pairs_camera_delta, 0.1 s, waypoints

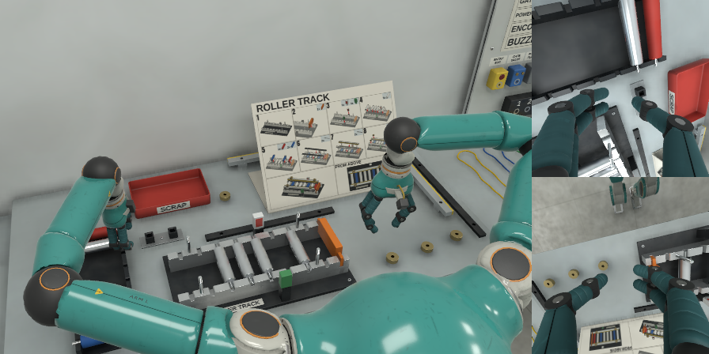R 266 102 1213, -1 79 62, -99 8 -12, 35, tips 0 -26 145, 12 26 146, -12 26 146. L -327 133 1272, 0 59 80, 0 -80 59, 32, tips 0 25 146, 12 -24 146, -12 -24 147. Base. Camera 1003, 0 -78 -62

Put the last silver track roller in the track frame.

R: position x=-1 y=+0 z=+0 rotation rx=-0.4 ry=+0.6 rz=-0.2 thumb thumb_x=+0 thumb_y=-1 thumb_z=+0 index index_x=+0 index_y=-1 index_z=+0 middle middle_x=+0 middle_y=-1 middle_z=+0 | L: position x=-75 y=+8 z=+36 rotation rx=+0.2 ry=-13.5 rz=-10.1 grip=-1 thumb thumb_x=+0 thumb_y=-1 thumb_z=+0 index index_x=+0 index_y=+0 index_z=+0 middle middle_x=+0 middle_y=+0 middle_z=+0 | base forward=+0 left=+0 turn_left=+0.0
